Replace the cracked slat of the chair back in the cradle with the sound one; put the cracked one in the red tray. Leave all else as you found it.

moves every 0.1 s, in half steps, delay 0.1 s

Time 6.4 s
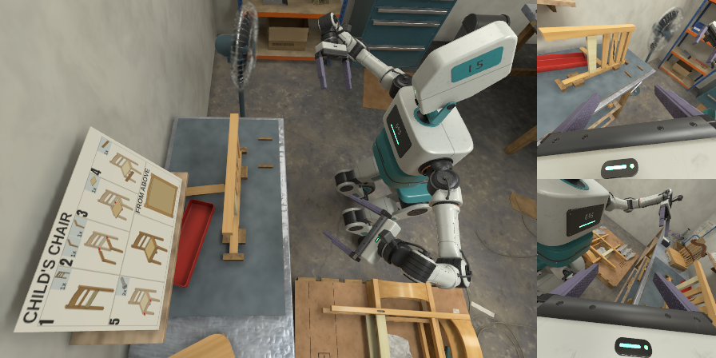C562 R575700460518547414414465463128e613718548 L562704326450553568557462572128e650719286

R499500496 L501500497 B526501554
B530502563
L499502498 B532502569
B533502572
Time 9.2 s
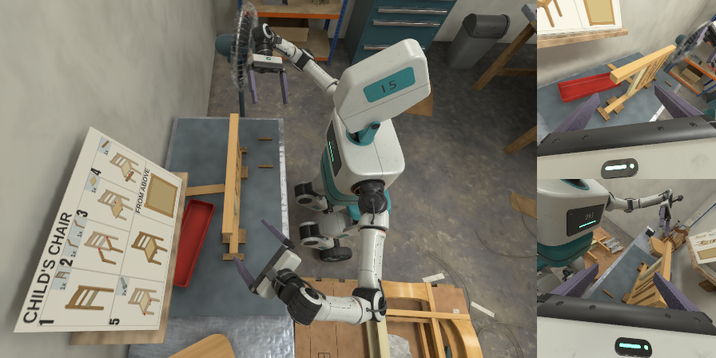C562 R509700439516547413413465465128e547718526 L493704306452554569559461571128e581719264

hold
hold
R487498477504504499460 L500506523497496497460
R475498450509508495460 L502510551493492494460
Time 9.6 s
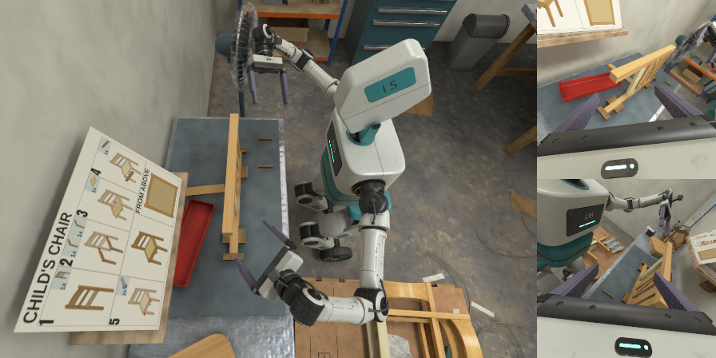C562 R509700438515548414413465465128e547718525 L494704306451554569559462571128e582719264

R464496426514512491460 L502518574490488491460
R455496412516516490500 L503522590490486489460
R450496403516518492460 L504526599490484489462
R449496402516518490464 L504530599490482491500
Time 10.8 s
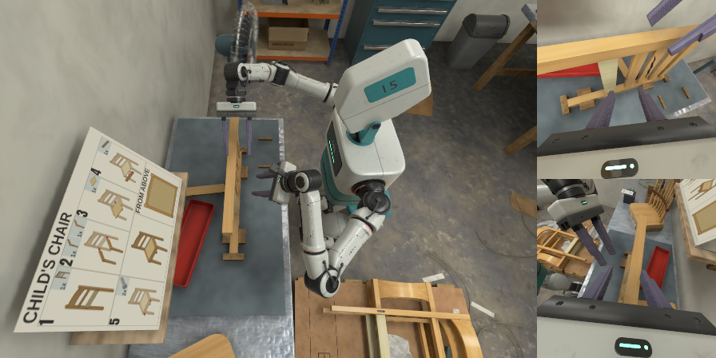C562 R479704379503569427400496492064e516700480 L496726365444577530521477595054e547715280

R474538441502510495500 L503550584486482497500e424466590
R486544462e495512481 L504546580489484498500e445444582
R494544477 L501536561491486499500e465446566
R498536484498502501460 L503524542496490500500e477468549
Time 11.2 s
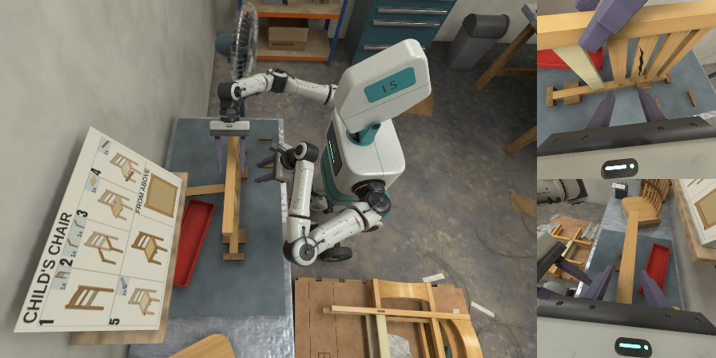C562 R474713367501570429400500498064e513700469 L497736383442580514507487599054e531707300

R498524490499502498460 L501514521499496498500
R500510496500500500460
L500500500500500500500
R500500500500500500500
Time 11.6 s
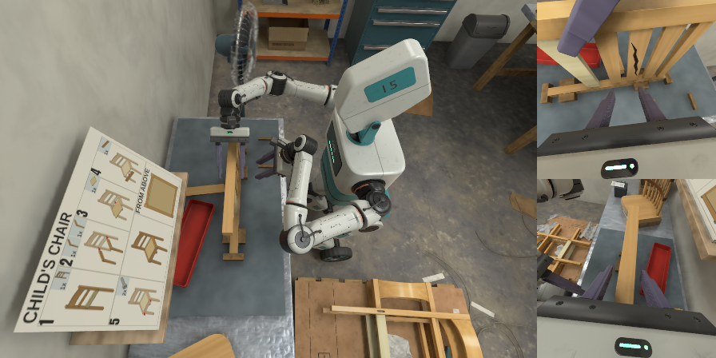C562 R474717365501570428400500498058e513703469 L497739387442581511504489599054e528703307

R498500501500500500460
R498500501500500500469
hold
R500500500
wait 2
R500488500
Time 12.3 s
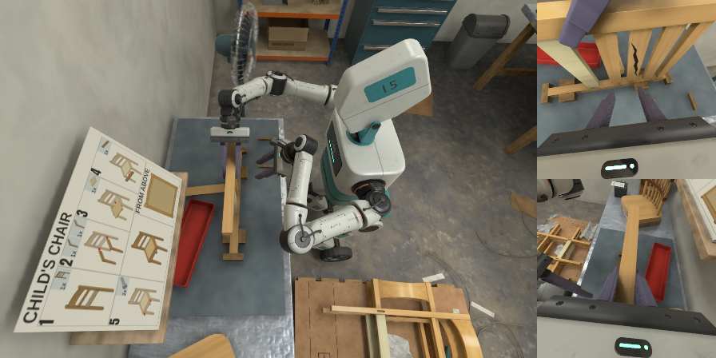C562 R474717366501570428400500498032e513703469 L497739387442581511504489599054e528703307

R498474501
R500458500
R499452498 L500502500
R494438489500492500500 L492516507498500501500
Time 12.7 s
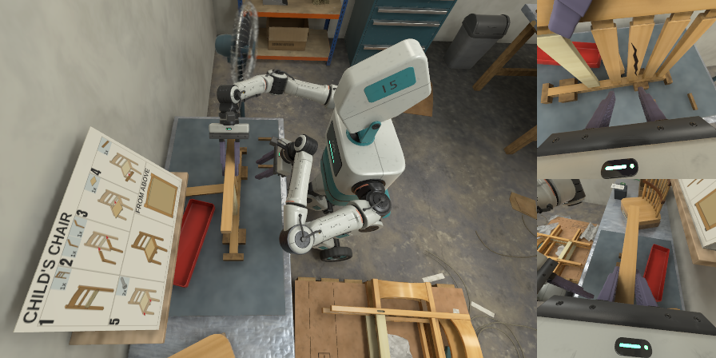C562 R474711366501570428400500498032e513700467 L497739387442581511504489599054e528703307

R489430481500484500500 L485534516494498502500
R492442479499484503500 L475552524493496505500
R496462484499488503500 L471562530491496505500
R497480492499494503500 L469564531491496505500
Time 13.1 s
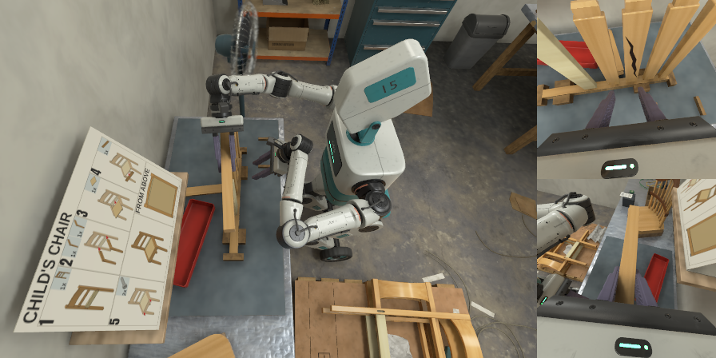C562 R472699362508570429401500488032e516690454 L493748391440580506502493600054e525705312

L470560528491496505500
L477548523493496505500
L485532516495498504500
L494516507
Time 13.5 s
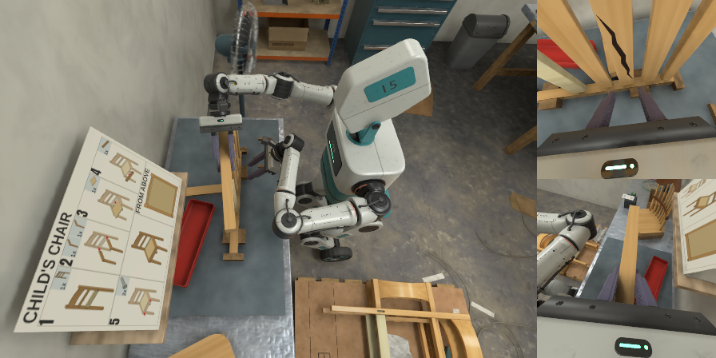C562 R472697361509569429401499486032e517688450 L487759397437578500499500600054e521710321

hold
hold
hold
hold
L481504501
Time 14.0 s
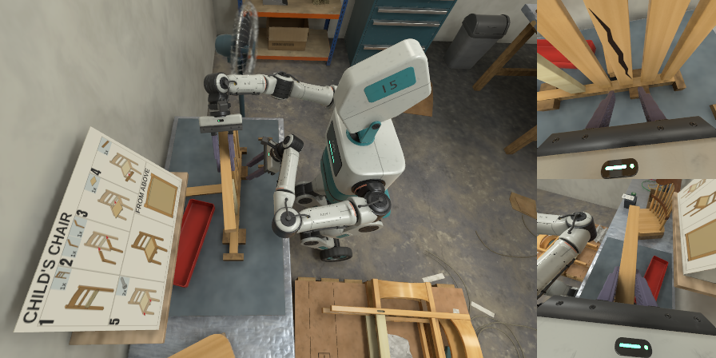C562 R472697361509569429401499486032e517688450 L487761397437577499499500600054e521711323

L461508499
L459508498
L463504499
L468500499
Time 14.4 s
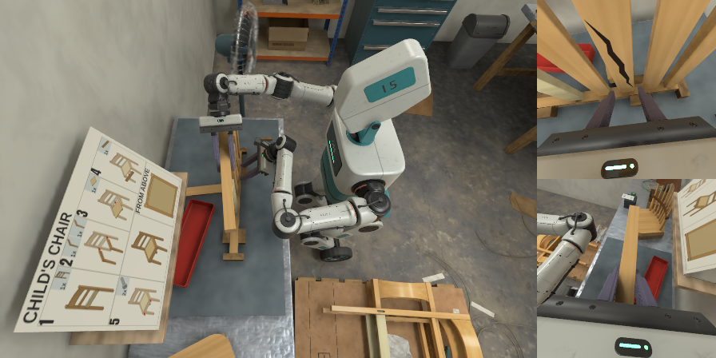C562 R472697361509569429401499486032e517688450 L479762397437578499499500600054e521712322

L472500500501500502460
L483500500501500502460
L494500500500500500460
L498498501
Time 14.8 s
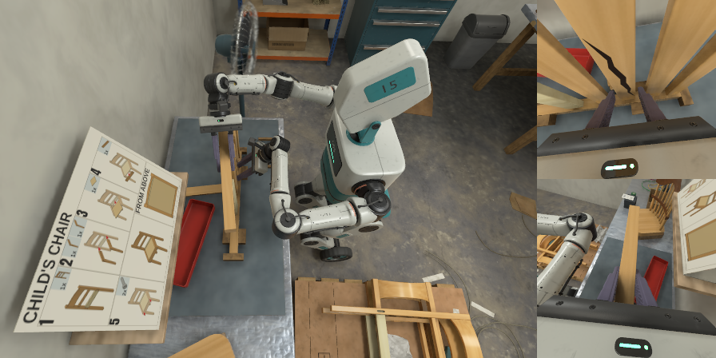C562 R472697361509569429401499486032e517688450 L474762397437577499499500600054e521712322

hold
L500500500500500500460
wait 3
L500482500
L503468501
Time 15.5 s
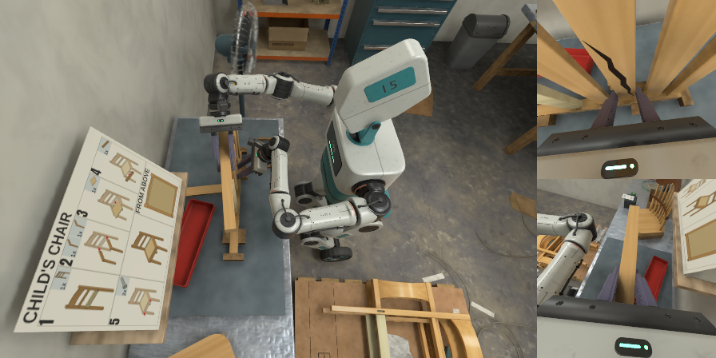C562 R472697361509569429401499486032e517688450 L474762397437577499499500600041e521712322

L515464501
L530470500
L550470492503498501500e505476490
L567468480506494500500
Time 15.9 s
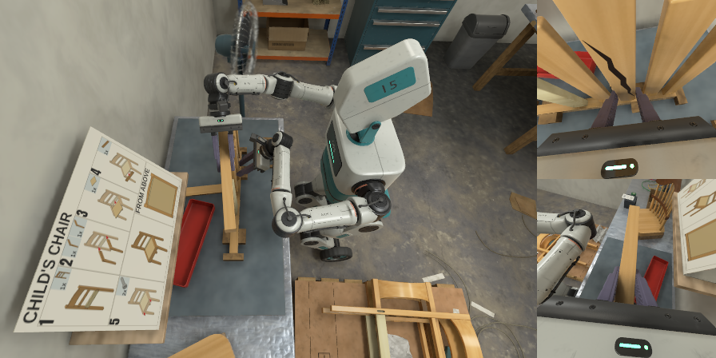C562 R472697361509569429401499486032e517688450 L477755397437577499499500600041e521709322

L563460458511488496500
R500498500 L551452436519484493500e529466430
L545446424521482494500e542462410
L546444421523480494500e547476414
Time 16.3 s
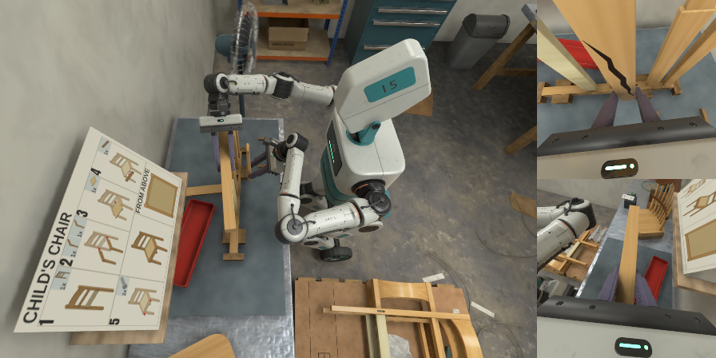C562 R472697361509569429401499486032e517688450 L490747388438578502491491599041e525703313

L545446420523480494500
L543444420521480494500
L546446421521478494500
L551450424521478494500
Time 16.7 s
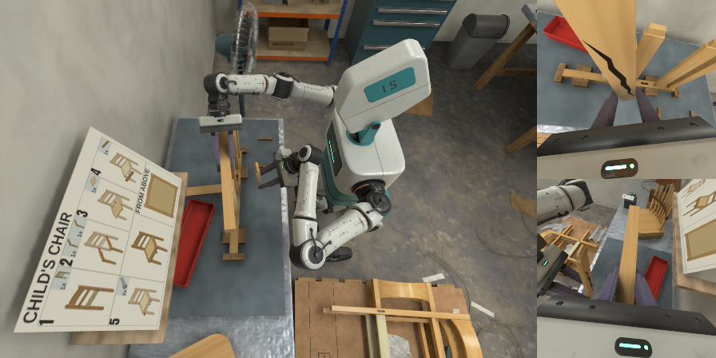C562 R472697361509569429401499486032e517688450 L500735371440580507477474594041e536700293

L555454424523478494500
L560456425523478492500
L564460425523478492500
L569464428523476494500
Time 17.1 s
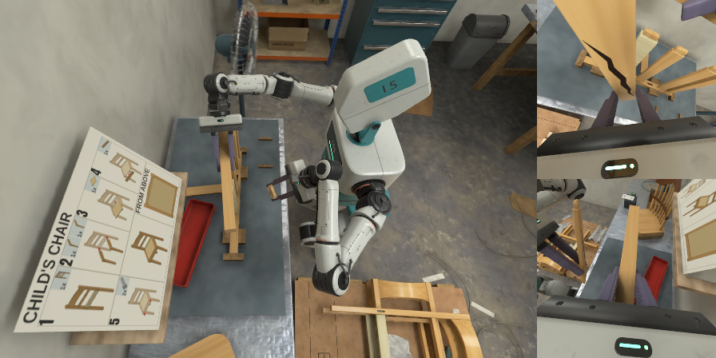C562 R472697361509569429401499486032e517688450 L512724354443581512461460583041e552700278

L573468431521476494500
L575472432521476494500
L580476434523476492500
L585480437523476492500
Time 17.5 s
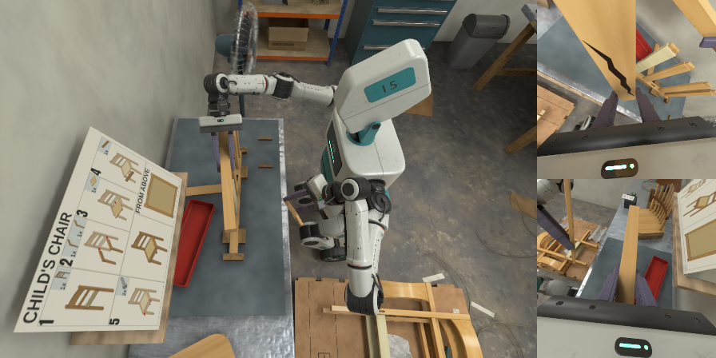C562 R472697361509569429401499486032e517688450 L527717339443581516446449567041e575704266

L586484439521476492500
L587488440521476494500
L586488445519476495500
L579488449519478493500
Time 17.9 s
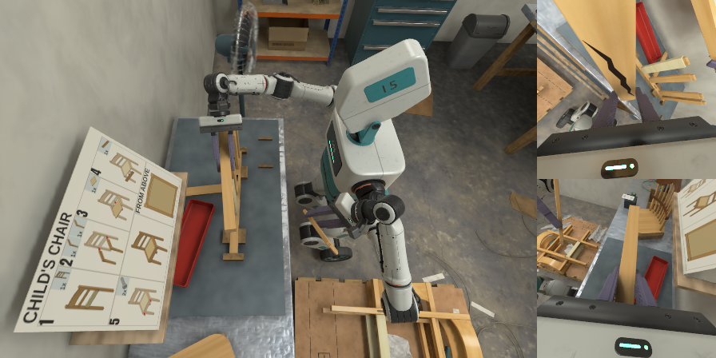C562 R472697361509569429401499486032e517688450 L545714325444581519433442547041e604712262

L562492460515484494500
L543494471509488497500
L522496485
L507498495501498497500
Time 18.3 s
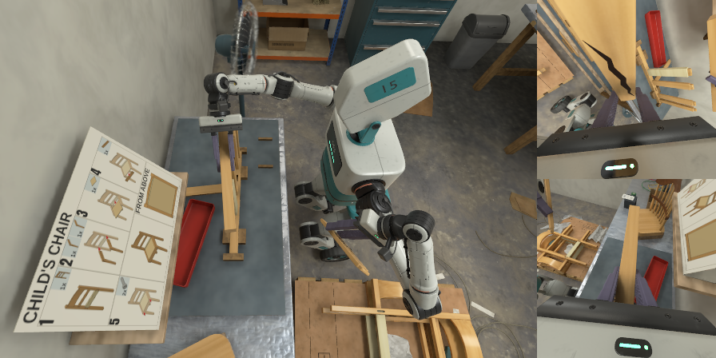C562 R472697361509569429401499486032e517688450 L559712316444580520426440531041e621719266

hold
hold
hold
B500500494
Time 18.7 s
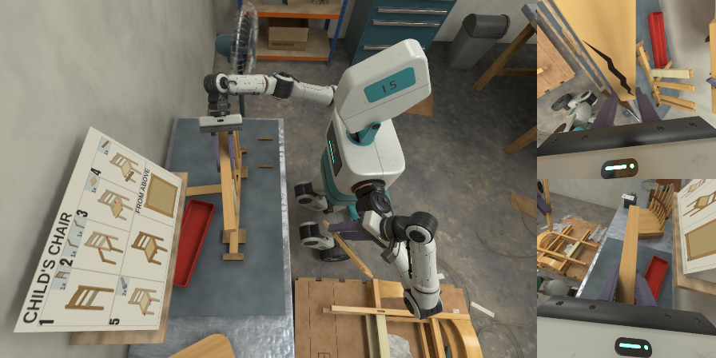C562 R472697361509569429401499486032e517688450 L560712316444581520425441530041e622719266

B500500484
B500500471
R499498503 B500500460
R500498504 B500500450
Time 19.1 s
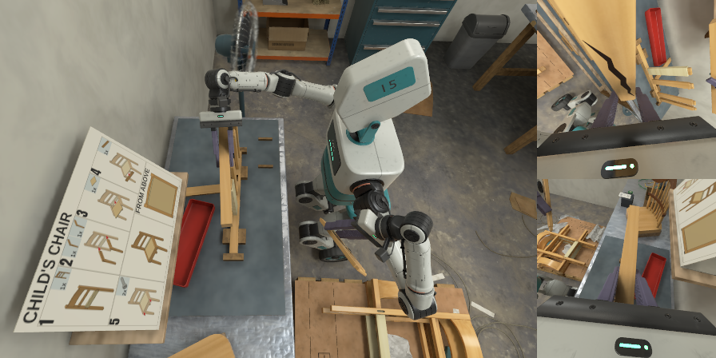C562 R470697367506570428400499491032e520688454 L556712318445581523427441533041e615719266

L498500501 B500500442
B499500435
R501500502 B499500429
B500500425
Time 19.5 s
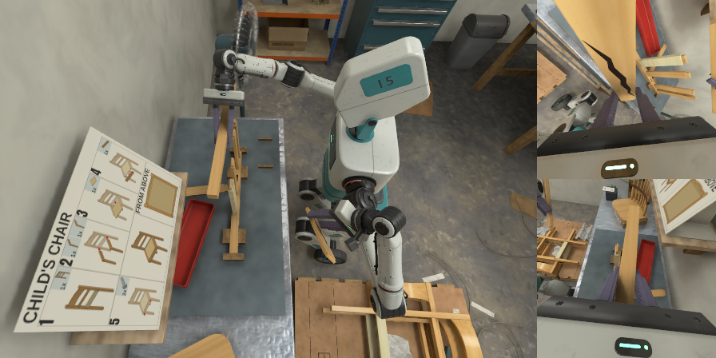C562 R467697392493569428400499508032e530688468 L542712328450581532433441545041e592719266

B500500423
B500500424
B500500426
B500500429
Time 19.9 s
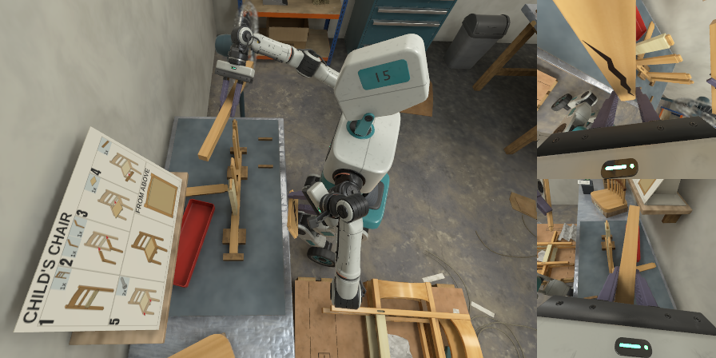C562 R468697424477569432405499531032e548688484 L527712344459581543446441560041e561719273

B500500435
B500500442
B500500451
R499498498 B500500461
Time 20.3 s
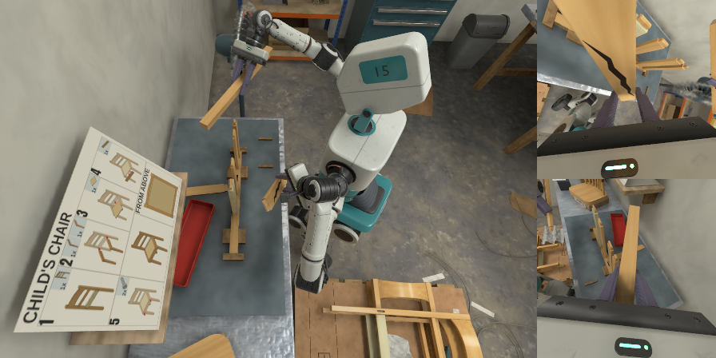C562 R476697451464569438413499549032e566688494 L517712361468581550459441569041e536719284

B500500472
B500500483
R499498498 L501498497
hold
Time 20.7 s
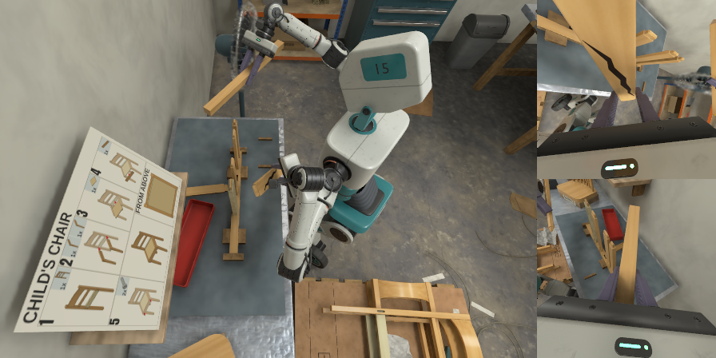C562 R481697463458569441418499557032e574688497 L514712370473581553465441573041e526719291

L501500497
hold
hold
hold
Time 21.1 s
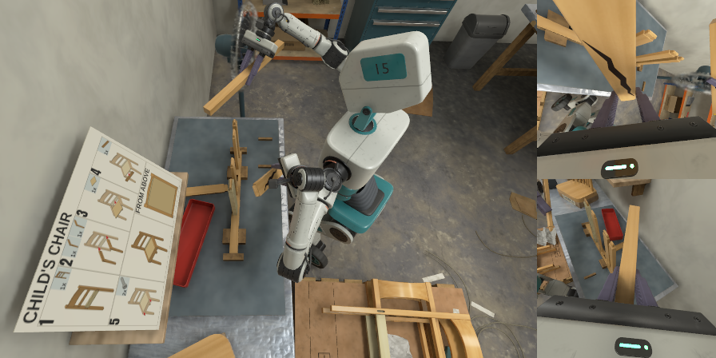C562 R481697463458570442418499557032e574688496 L514712369473581553465441573041e526719291

L488516485502498495500e553518481
L476532470507494489500e607530467
L464546456511490483500e622538472
L455556446512488481500e616532485
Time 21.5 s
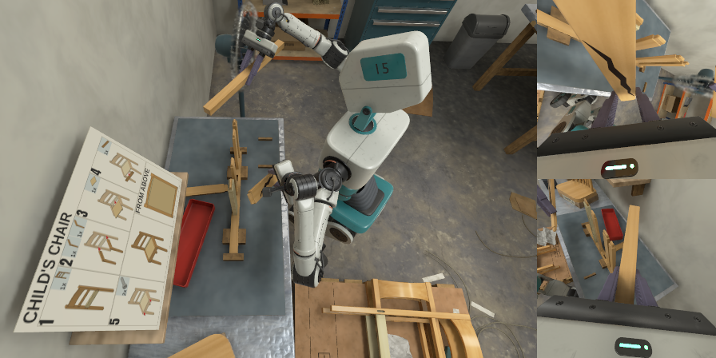C562 R481697463458569442418499557032e574688496 L511717365477580555460441570041e537722287

L450562440514486480500e590532497
L449564438511486479500e562526501
L448564438511486479500e537520503
L450566440511486479500e523516504
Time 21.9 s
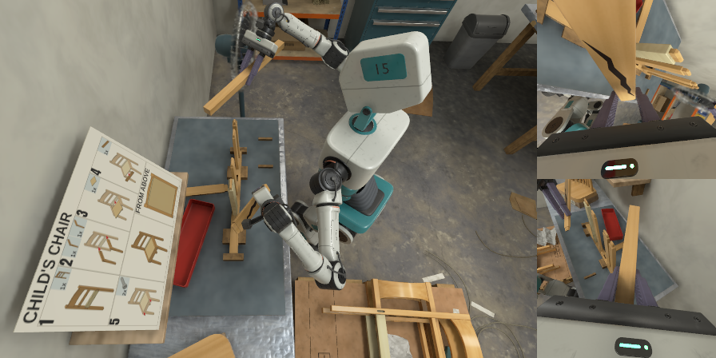C562 R481697463458569442418499557032e574688496 L500730353485578561444442559041e557729285

L450566440511486479500e510512503
L448564438511486479500e498504501
L446564439511486477500e485500499
L445562443511486477500e474498499
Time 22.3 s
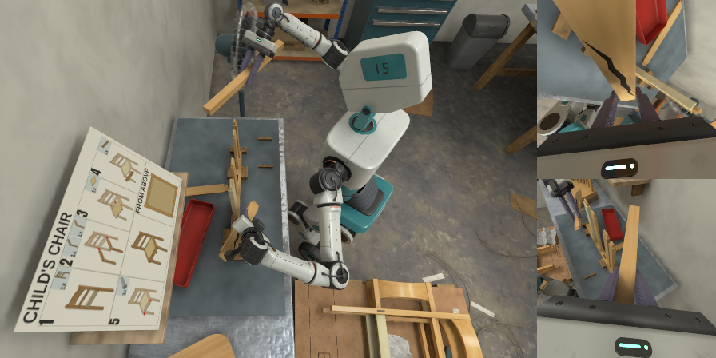C562 R481697463458569442418499557032e574688496 L488745339492573568429448547041e560732286

L436560453511486477500e455494499
L426556466510486475500e434486501
L415550484509486473500e417482505
L408540504509484473500e404480512
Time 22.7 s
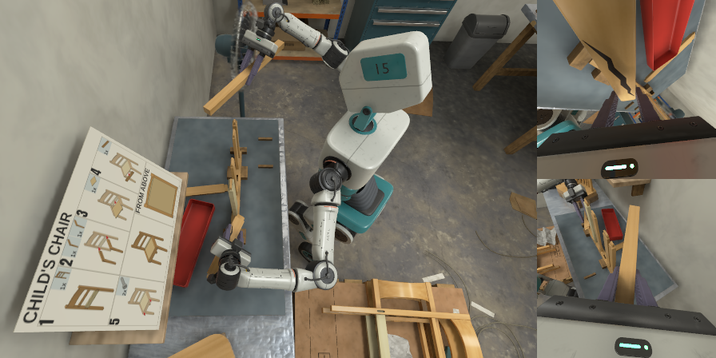C562 R481697463458569442418499557032e574688496 L474758330499567574416460535041e550731286

L404528523507486474500e395476522
L402520536506488475500
L401516545506488476500
L405510548504488477500
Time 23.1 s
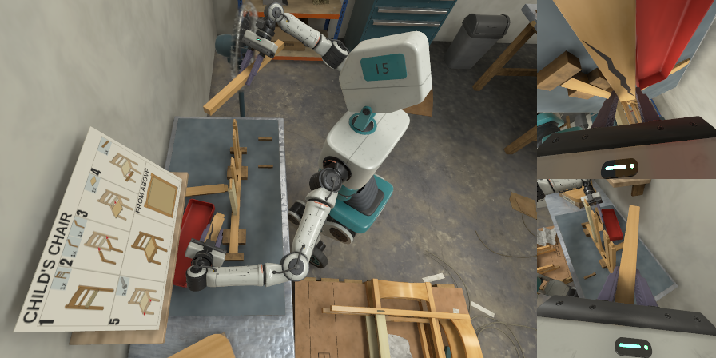C562 R481697463458569442418499557032e574688496 L454765336505562578406476525041e528725291

L412490545499490479500
L422476542493492481500
L447490530493494488500
L472510517495496493500
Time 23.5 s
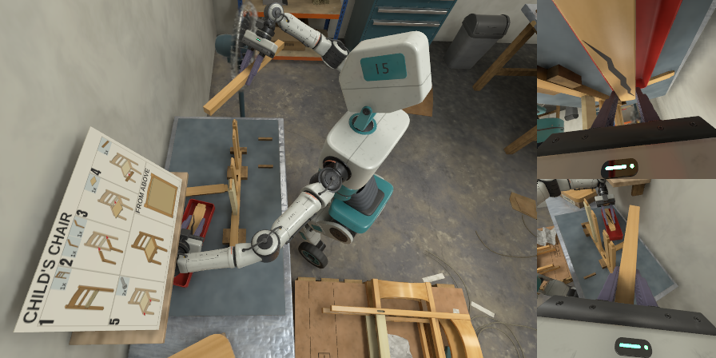C562 R481697463458570442418499557032e574688496 L436763345510562578402492519041e505716305

L487512505
hold
hold
hold
hold
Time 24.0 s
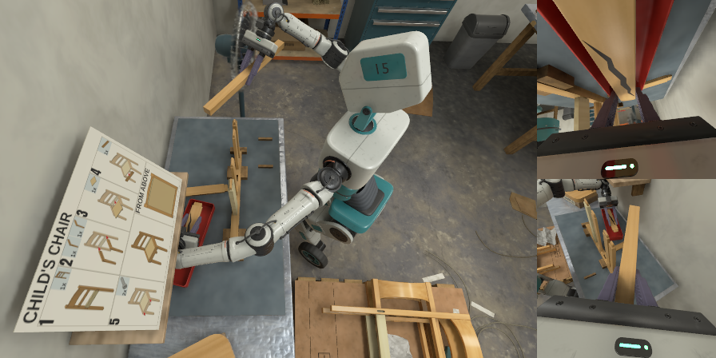C562 R481697463458569442418499557032e574688496 L434765346510563577402494518041e500715310

hold
L499516498
L499534496498498501500
L499542496
L499542498
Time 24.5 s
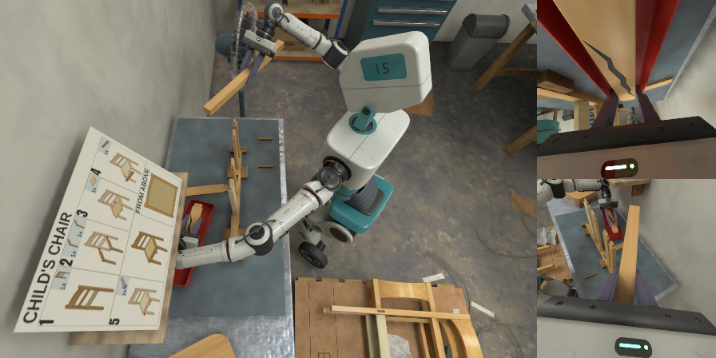C562 R481697463458569442418499557032e574688496 L434769346509563577402493517041e500715310

L500536500
L500530500500500500511
L500516500
L500508500
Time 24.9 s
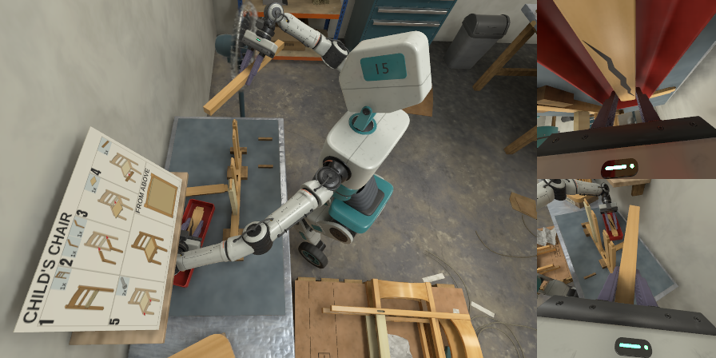C562 R481697463458569442418499557032e574688496 L434777345509563577402493517041e498717312

hold
hold
hold
hold
hold
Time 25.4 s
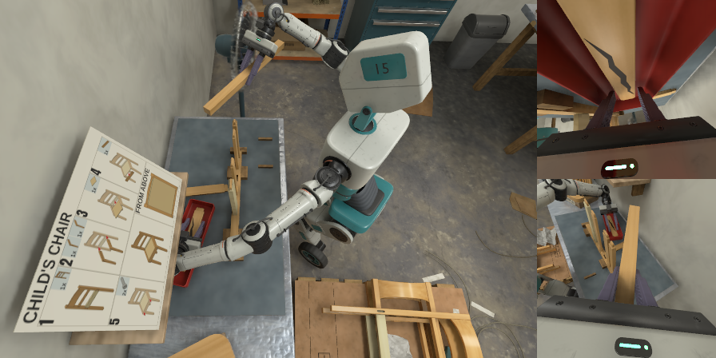C562 R481697463458569442418499557032e574688496 L434778346509563577402493517052e498717312

L500472500
L502446499
L508432499503500501500
L521436499505500502500
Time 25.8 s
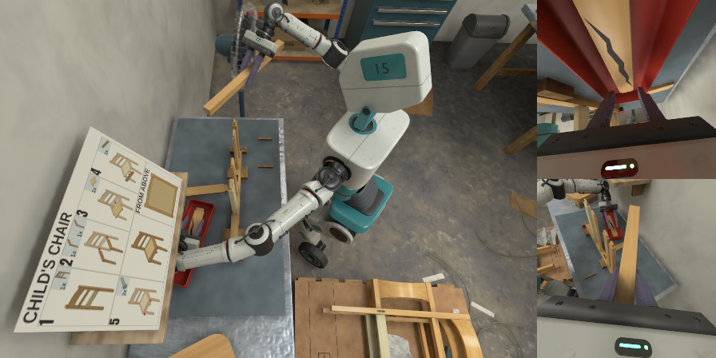C562 R481697463458569442418499557032e574688496 L434770345509563577402493517052e500716310

L550472497503504509500
L576508493502508516500e599540427
L578516493498510522500
L564508494491512529500
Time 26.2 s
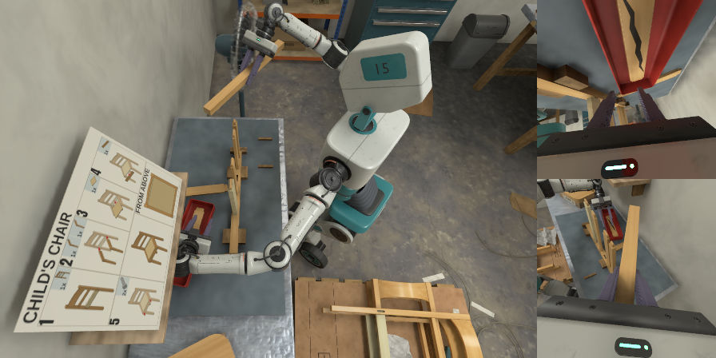C562 R481697463458569441418499557032e574688496 L446766344506563578403484520052e514720298

L540502498488514532500
L517502506488514532500
L506504511488514532500
L502504512487512535500
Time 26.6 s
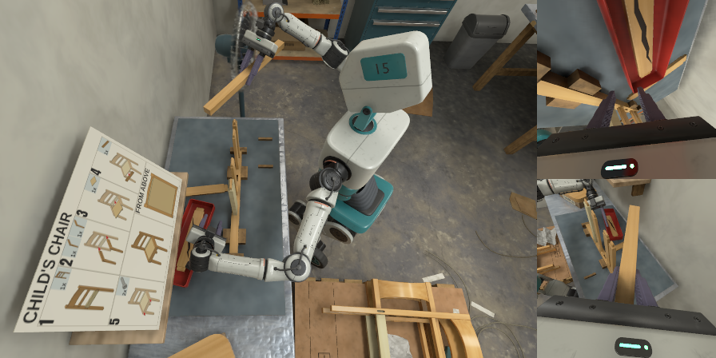C562 R481697463458569442418499557032e574688496 L453767345497570572412464531052e529725290

L502502510487512535500e531520493
L502502510488512532500
L502502510488512532500
L502502512486512533500
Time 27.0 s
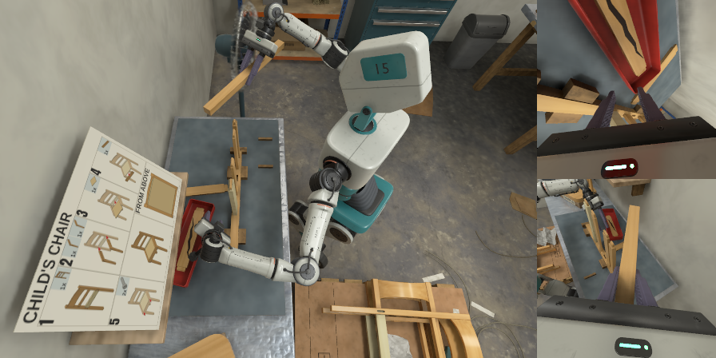C562 R481697463458569442418499557032e574688496 L453768347484574566428446543052e536729289

L502502512487514535500
L502502510489514534500
L502500510488512532500e533522498
L502500512488512532500
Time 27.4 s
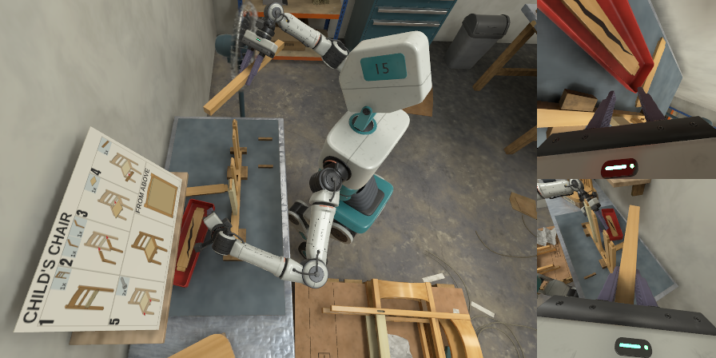C562 R481697463458569442418499557032e574688496 L454768349471574561448435555052e543731287

L502500512488512532500
L502500510488512532500
L501498508490510525500
L500498506494506517500
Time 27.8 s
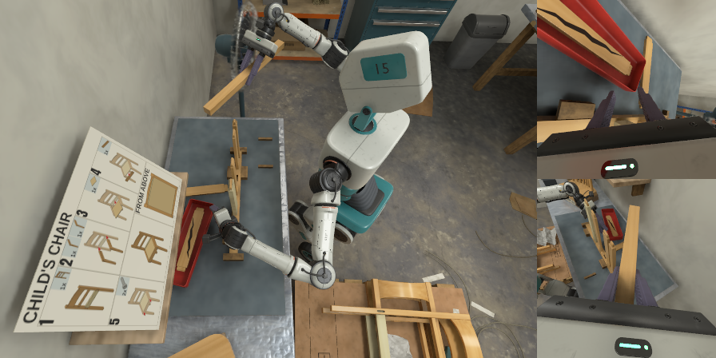C562 R481697463458569442418499557032e574688496 L454768352459571557470430565052e550735287

L501500504497502510500
hold
L500500500
hold
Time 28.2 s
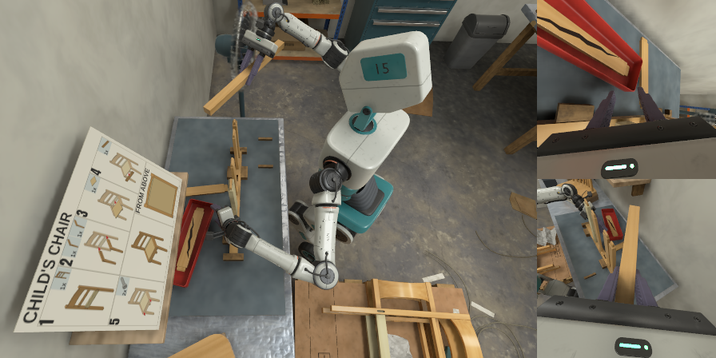C562 R481697463458569442418499557032e574688496 L454768352456570557476430567052e553736287

hold
R500494500 L500496500
R500484500e499484498 L500486500e499492503
R502472499e501472502 L500472500e501478502
R502462499e500462500 L500462500e500464500
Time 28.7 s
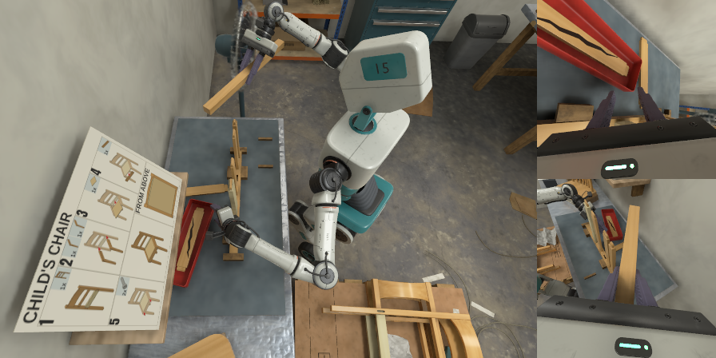C562 R481696463458569442418499557032e574686496 L454766352456570557475430567052e553735287

R500454500e497454492 L502454499e499458498
R500448500e498452490 L500452500e500458500
R500454500e499456496 L500456500e500458500
R500456500e500458500 L500458500e500458500
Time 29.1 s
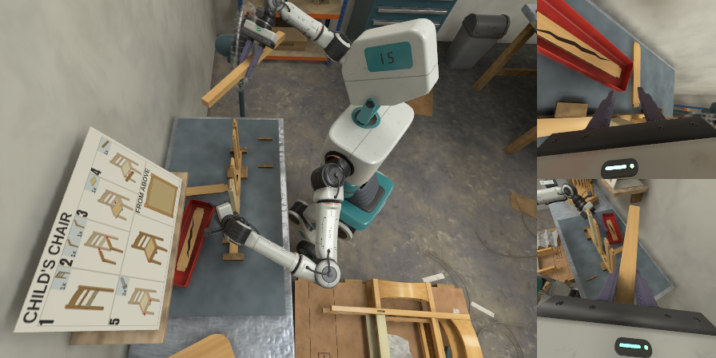C562 R481686463458569442418499557032e574677495 L454757352456570557475430567052e552727287

R500458500e501458502 L500458500e500458500
R502458499e501458502 L500458500e500458500
R502458499e500458500 L500458500e500458500
R500460500e500460500 L500460500e502460499
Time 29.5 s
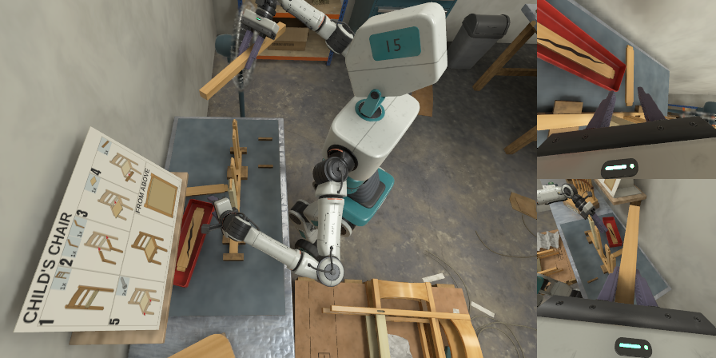C562 R481677463458570442418499557032e574668495 L454747352456570557475430567052e552717287

R500460500e500460500 L500462500e502460499
R500460500e500460500 L500462500e502462499
R501460502e500460500 L500462500e500462500
R500458500e499460498 L500460500e500462500
